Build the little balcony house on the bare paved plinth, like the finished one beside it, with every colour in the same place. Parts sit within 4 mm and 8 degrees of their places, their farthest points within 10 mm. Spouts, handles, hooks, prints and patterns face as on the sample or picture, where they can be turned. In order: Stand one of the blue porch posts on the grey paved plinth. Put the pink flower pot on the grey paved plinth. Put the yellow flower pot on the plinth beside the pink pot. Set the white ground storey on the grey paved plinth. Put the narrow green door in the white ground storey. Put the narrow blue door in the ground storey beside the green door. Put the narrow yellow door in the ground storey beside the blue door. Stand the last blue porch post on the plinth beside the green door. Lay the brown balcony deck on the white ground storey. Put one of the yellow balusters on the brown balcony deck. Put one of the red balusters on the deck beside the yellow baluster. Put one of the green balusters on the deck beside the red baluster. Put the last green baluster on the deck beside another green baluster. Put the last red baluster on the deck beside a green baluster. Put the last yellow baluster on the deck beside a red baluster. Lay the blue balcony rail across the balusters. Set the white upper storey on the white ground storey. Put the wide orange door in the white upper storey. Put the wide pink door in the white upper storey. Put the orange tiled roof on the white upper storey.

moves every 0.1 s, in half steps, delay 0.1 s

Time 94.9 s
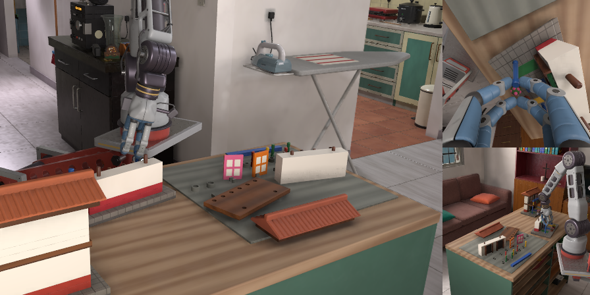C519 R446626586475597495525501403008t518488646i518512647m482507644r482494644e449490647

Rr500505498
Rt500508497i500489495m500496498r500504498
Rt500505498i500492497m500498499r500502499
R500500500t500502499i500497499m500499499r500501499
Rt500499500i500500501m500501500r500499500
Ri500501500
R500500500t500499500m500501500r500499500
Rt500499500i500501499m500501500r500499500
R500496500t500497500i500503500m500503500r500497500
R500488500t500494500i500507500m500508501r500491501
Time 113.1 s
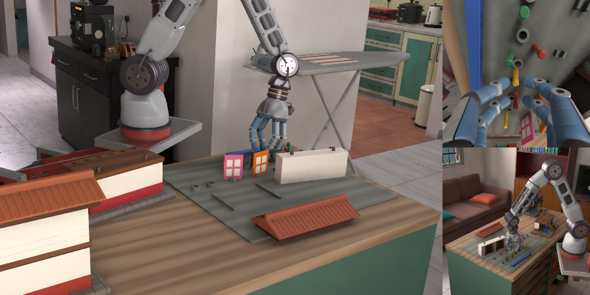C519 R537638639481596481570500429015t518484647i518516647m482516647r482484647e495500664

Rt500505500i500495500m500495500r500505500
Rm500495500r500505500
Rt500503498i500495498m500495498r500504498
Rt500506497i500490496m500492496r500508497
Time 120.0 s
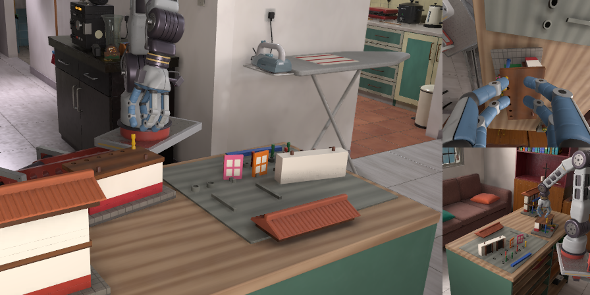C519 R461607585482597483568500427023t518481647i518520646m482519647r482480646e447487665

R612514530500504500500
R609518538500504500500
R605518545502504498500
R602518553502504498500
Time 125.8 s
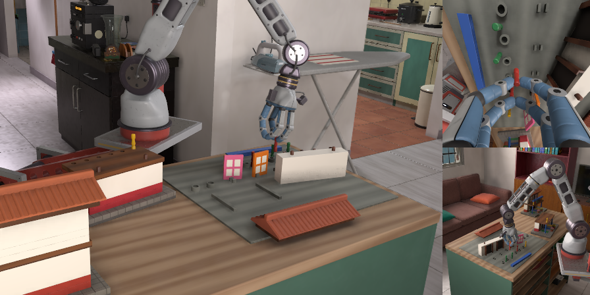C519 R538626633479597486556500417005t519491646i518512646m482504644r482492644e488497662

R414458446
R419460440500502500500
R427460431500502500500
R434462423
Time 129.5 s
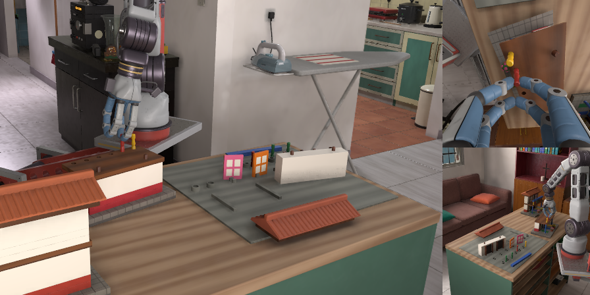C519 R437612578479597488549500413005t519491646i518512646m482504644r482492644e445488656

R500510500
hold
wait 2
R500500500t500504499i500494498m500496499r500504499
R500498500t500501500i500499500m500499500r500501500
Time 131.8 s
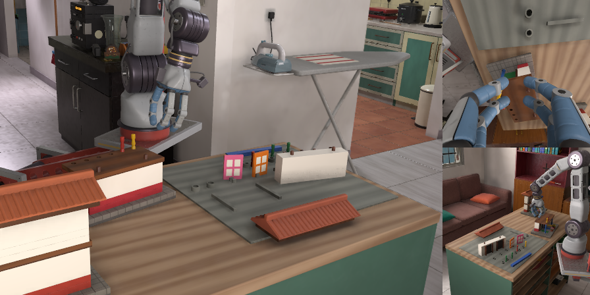C519 R472606585478597487551500414023t519481647i518520647m482519647r482480647e452488660

R601520545
R598520551
R594520557500498498500
R593520564
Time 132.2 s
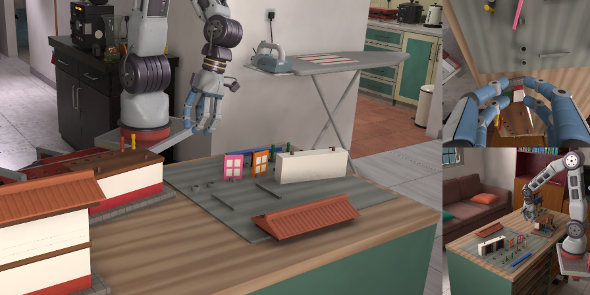C519 R493611595478597487552500415023t519481647i518520647m482519647r482480647e460489658

R589518568
R583520572502498500500
R578520579
R572520583
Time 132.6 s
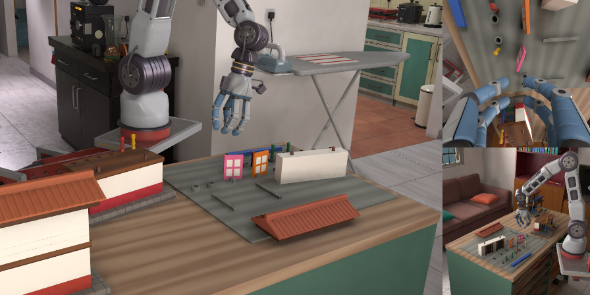C519 R511614609478597486554500416023t519481647i518520647m482519647r482480647e468490659

R568520587500498498500
R563524590
R557526592502498500500
R557528590502498500500
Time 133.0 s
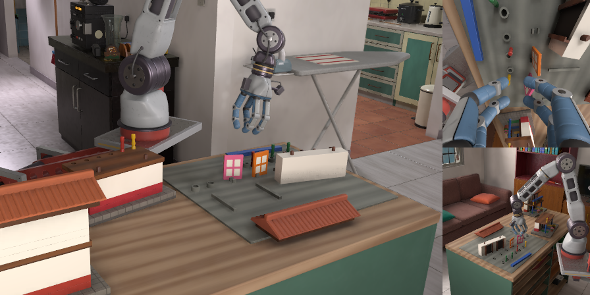C519 R525619628478596485554499416023t519481647i518520647m482519647r482480647e477492663

R558532584502498500500
R561536568
R560538550502498500500
R544534529
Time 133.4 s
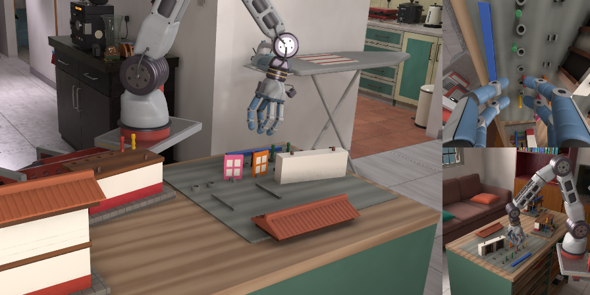C519 R537626644478596485556500417023t519481647i518520647m482519647r482480647e489497667

R525528514
R508516505
R502506502
hold
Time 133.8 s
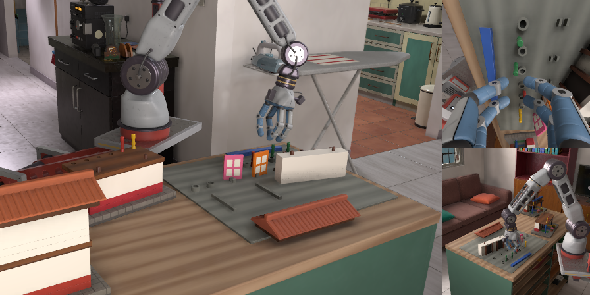C519 R542631647478596486556501417023t519481647i518520647m482519647r482480647e494499667

hold
hold
hold
R498506500498498500500
R498514500
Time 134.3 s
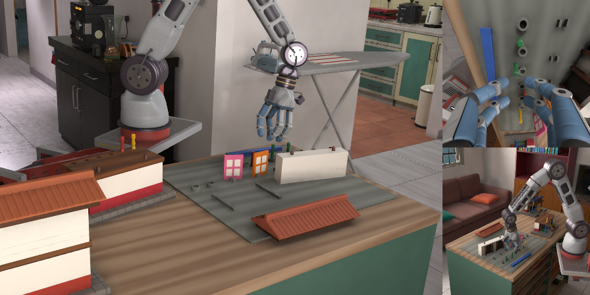C519 R542631647478596485556500417023t519481647i518520647m482519647r482480647e494499667

R500522500
R500526500500500498500
R500528500
R500524500
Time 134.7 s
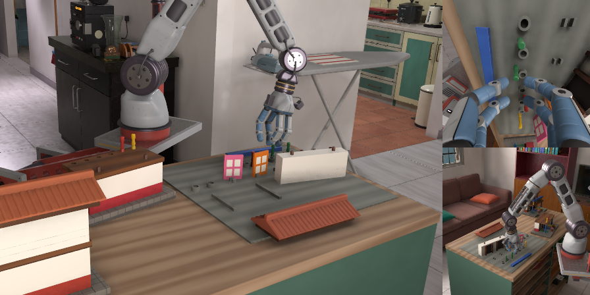C519 R542636647479597485557499418023t519481647i518520647m482519647r482480647e497501667

R500516500
R500506500
hold
hold
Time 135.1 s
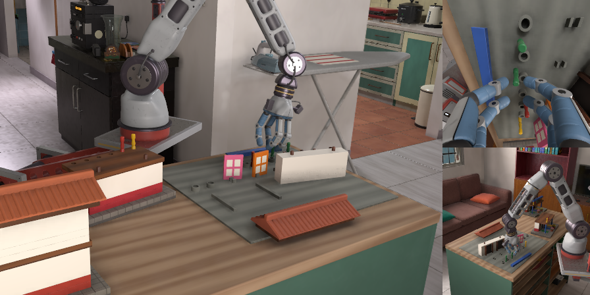C519 R542638647479597485557499418023t519481647i518520647m482519647r482480647e498502666

Rt500504500i500496500m500497500r500504500
Rt500506500i500495500m500495500r500505500
Ri500495500r500505500
Rt500506500i500495500m500495500r500505500
Ri500495500m500495500r500505500
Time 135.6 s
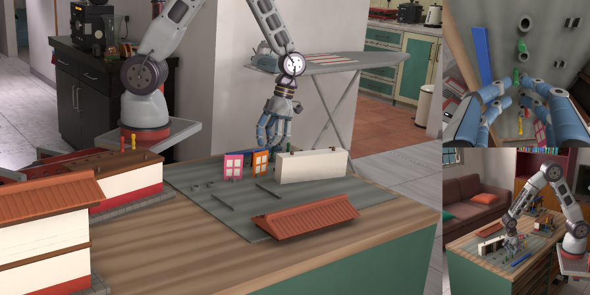C519 R542638647479597485557499418011t519487647i518514647m482514647r482486647e498502666

Rt500502499i500498499m500498499r500502499
Rt500505498i500493498m500494498r500507498
Rt500508496i500488495m500490495r500511495
Rt500509496i500487494m500489495r500512495
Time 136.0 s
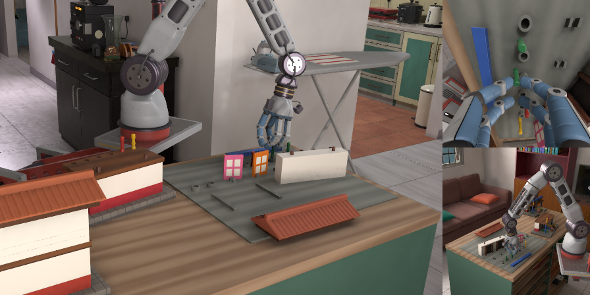C519 R542638647479597485557499418006t519490646i518512646m482508645r482493645e498502666

Rt500509496i500487494m500491496
Ri500487495
Ri500488495
hold
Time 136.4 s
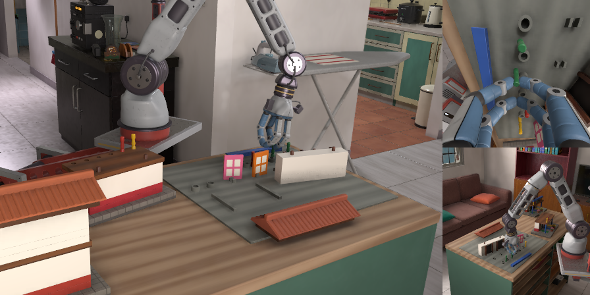C519 R542638647479597485557499418005t519490646i518511646m482506644r482494644e498502666

hold
R500486500
R496472498
R483462487
R466462474500498500500
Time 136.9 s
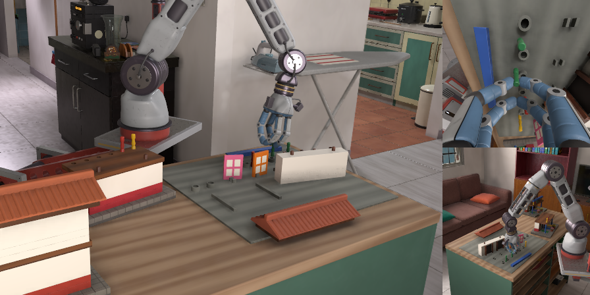C519 R541634646479597485557499418005t519490646i518511646m482506644r482494644e494499667

R447458458
R436454442500496500500
R437454426500496500500
R446456414500496500500
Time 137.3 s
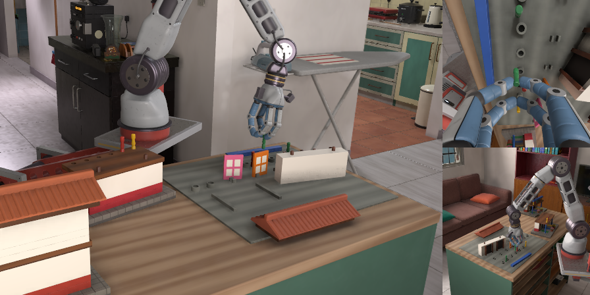C519 R530625637480597485559499419005t519490646i518511646m482506644r482494644e480493664

R447460410500496502500
R443462410498496502500
R438466414498496500500
R432466417
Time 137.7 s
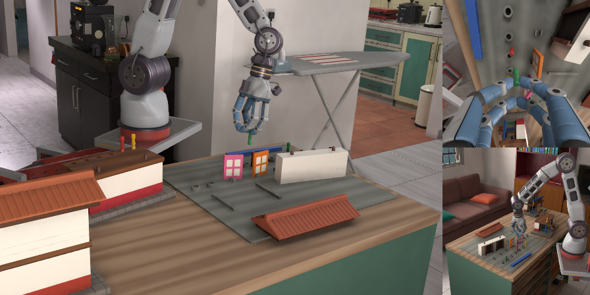C519 R520618620480597485560500420005t519490646i518511646m482506644r482494644e472491661

R426466421498496500500
R422468425
R417468432498496502500
R413468434500496502500
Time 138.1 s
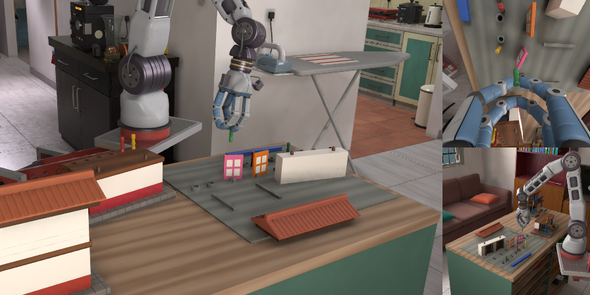C519 R503610602481597484563499422005t519490646i518511646m482506644r482494644e459488661

R409468440
R408468444500498500500
R404468453498496500500
R401468457498496500500
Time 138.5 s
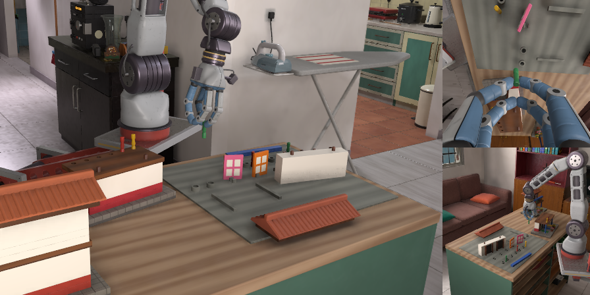C519 R484604590482597484564499423005t519490646i518511646m482506644r482494644e451487664

R399466465498496502500
R398466469500496502500
R396466475
R394470480500496500500
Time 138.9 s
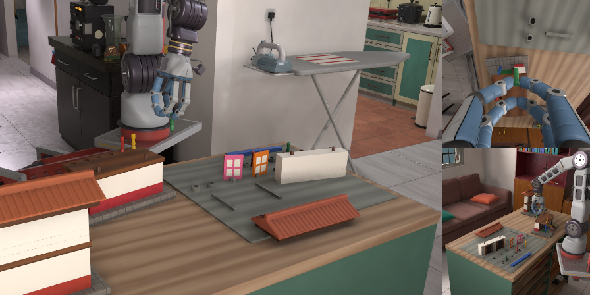C519 R466597583483597483567499425005t519490646i518511646m482506644r482494644e446486668

R394478480498496500500
R398492473498496502500
R411514462500496502500
R429538459
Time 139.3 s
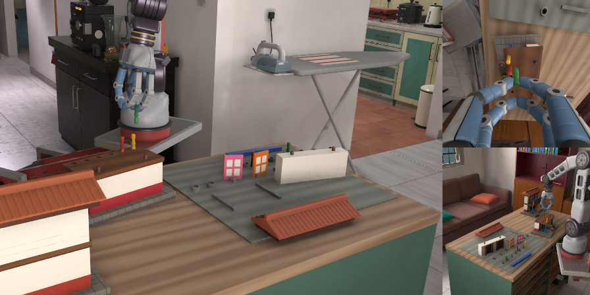C519 R444593578484597482569498427005t519490646i518511646m482506644r482494644e444486672

R451560465500498502500
R470566478
R487560489
R494544496
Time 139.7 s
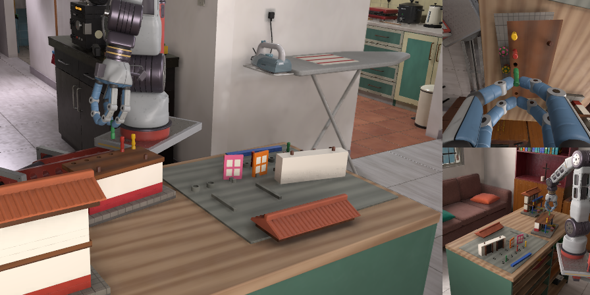C519 R432605571483597483570499428005t519490646i518511646m482506644r482494644e443488658

R500522498
R500508500
hold
hold
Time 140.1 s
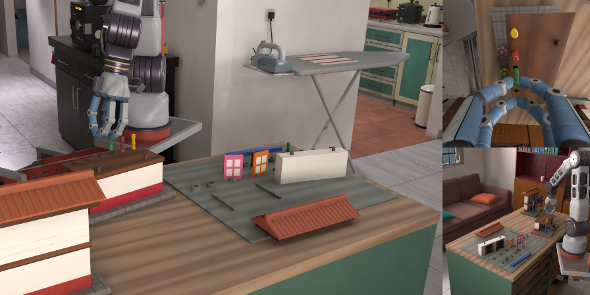C519 R432609571483597482570499428005t519490646i518511646m482506644r482494644e443488655

R500502500
R500506500
R500510500
R500510500
R500512500
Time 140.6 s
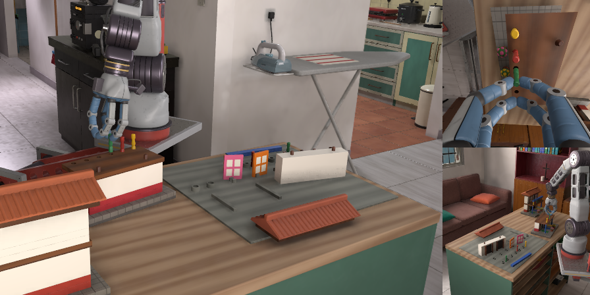C519 R432611571483597482570499428005t519490646i518511646m482506644r482494644e443488654

R500512500
R502512500
R502510500
R500508500
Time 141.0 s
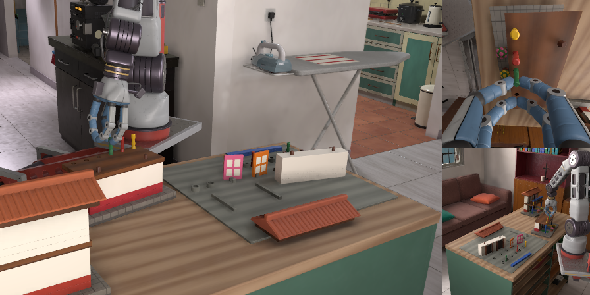C519 R432613571483597482570499428005t519490646i518511646m482506644r482494644e443488653

hold
hold
hold
R500498500t500504499i500494498m500496499r500504499
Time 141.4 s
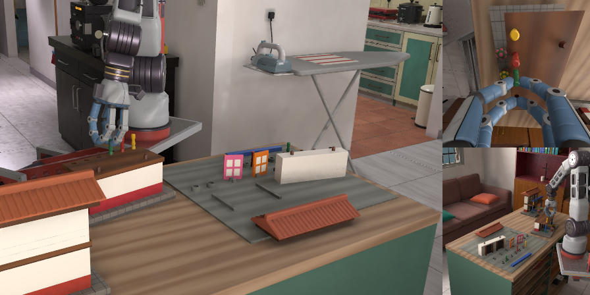C519 R432614571483597482570499428005t519490646i518511646m482506644r482494644e443489652

Rt500500499i500499500m500499500r500501500
R500498500t500499500i500501500m500501500r500499500
hold
Rt500499500i500501500m500501500r500499500
R500498500i500501500m500501500r500499500
R500488500t500495500i500505500m500505500r500495500
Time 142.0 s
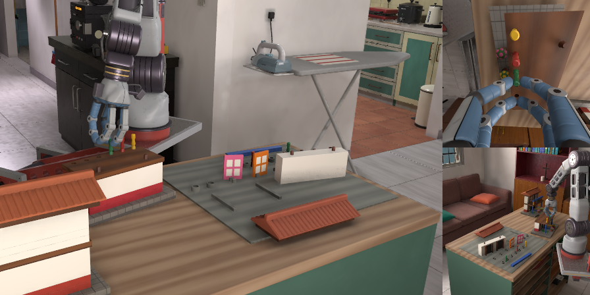C519 R432613571483597482570499428010t519488646i518513646m482508644r482492645e443488653

R502478500t500493500i500507500m500509501r500491501
R504470502i500505500m500509502r500490502
R511468507m500507502
R525468518m500504501r500495501
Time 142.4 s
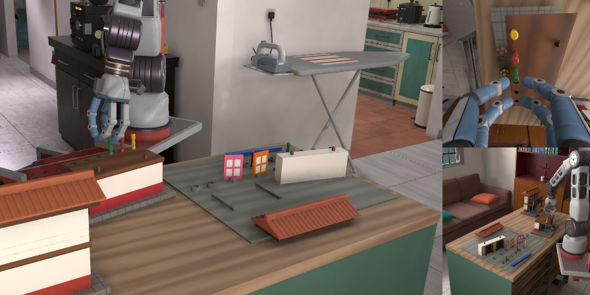C519 R432609571483597482570499428022t519481646i518519647m482516646r482484646e443488657

R546472531
R569480541m500502500
R587490544
R599504535
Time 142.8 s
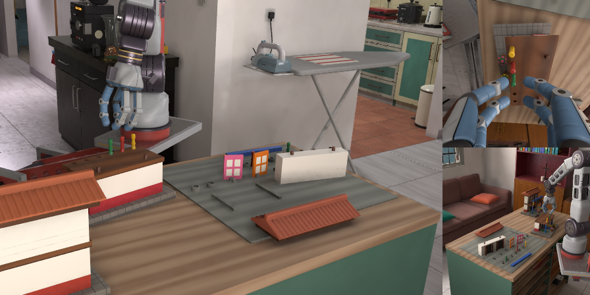C519 R443603578483597482570499428023t519481646i518519647m482519646r482480647e445486666

R606510522
R608516518
R608516522
R606518528
